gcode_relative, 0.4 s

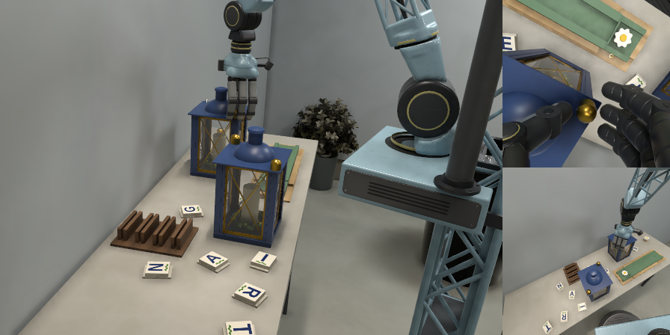R 609 -51 235, 0 0 -100, -69 72 0, 34, tips 0 -30 175, 30 27 178, 0 28 178, -30 27 178. Camera -131 1209 651, 44 -81 -38, -87 -50 7

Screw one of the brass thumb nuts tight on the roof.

G91 G1 X0.0 Y0.0 Z0.0 A0.0 B0.0 C0.0 S22.8
M100 (thumb) 0.0 6.1 0.2
M100 (index) 0.0 -3.9 0.0
M100 (middle) 0.0 -4.8 0.1
M100 (ring) 0.0 -5.0 0.0
